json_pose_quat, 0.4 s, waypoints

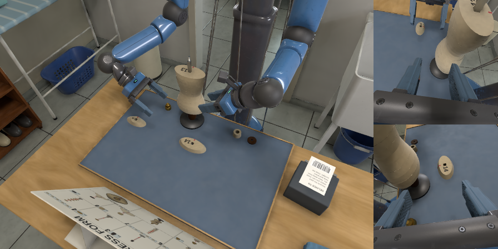R 423 -164 129, 0 83 -55, 100 0 -1, 89. L 401 33 206, -7 -80 -60, -100 7 2, 49. Base. Camera 930 278 821, -53 -33 -78, -48 88 -5
{"right": {"position": [0.423, -0.164, 0.129], "rotation": [0.336, -0.625, -0.621, -0.334], "gripper": 0.089}, "left": {"position": [0.401, 0.033, 0.206], "rotation": [0.336, 0.613, -0.651, 0.298], "gripper": 0.049}, "base": [0.000, 0.000, 0.000]}

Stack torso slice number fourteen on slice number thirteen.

{"right": {"position": [0.422, -0.164, 0.129], "rotation": [0.336, -0.625, -0.621, -0.333]}, "left": {"position": [0.464, -0.002, 0.062], "rotation": [0.348, 0.652, -0.619, 0.268]}}
